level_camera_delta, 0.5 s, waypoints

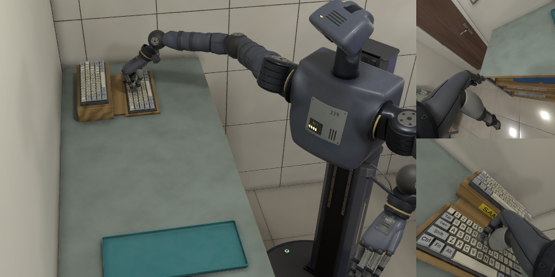R -285 1239 1956, 0 100 0, -98 0 -19, 0, tips 14 39 124, 17 51 126, 6 43 73, -9 40 64, -22 39 58. L 381 1061 922, 0 100 0, 68 0 74, 96, tips 15 12 123, 21 -106 124, 4 -106 125, -13 -107 122, -28 -104 102. Base. Camera 1284, 0 61 80, 100 -1 0

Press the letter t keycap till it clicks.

R500521500500500500500t501502500i500495498m500500499r500500500l500500500 L499500500
